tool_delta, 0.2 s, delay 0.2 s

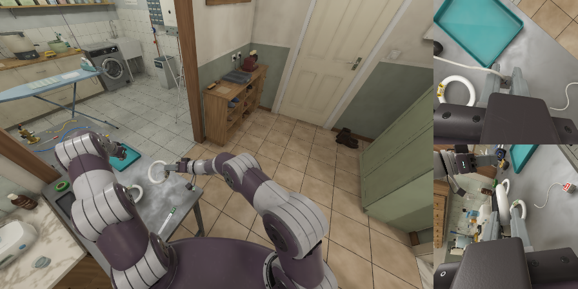R -239 608 438, -94 28 19, 34 79 50, 19. L -524 628 533, -17 88 44, 98 19 -1, 20. Base. Camera 781, 0 71 70, 100 0 0

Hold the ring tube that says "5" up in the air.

R500500500500500500481 L518439584527491568480 B500500500
